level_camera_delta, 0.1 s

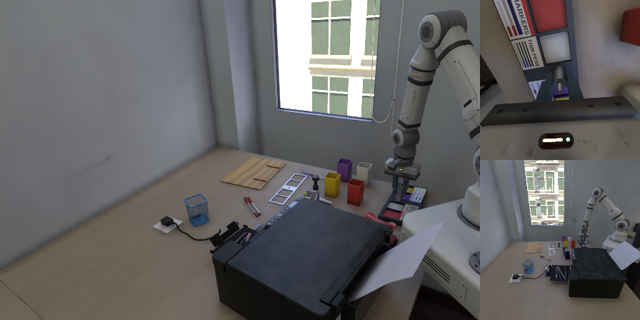R 533 727 1145, 0 100 0, -75 0 66, 23. Base. Camera 785, -4 43 90, 100 9 0

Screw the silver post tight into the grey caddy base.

R500500500500560501495 B500500500
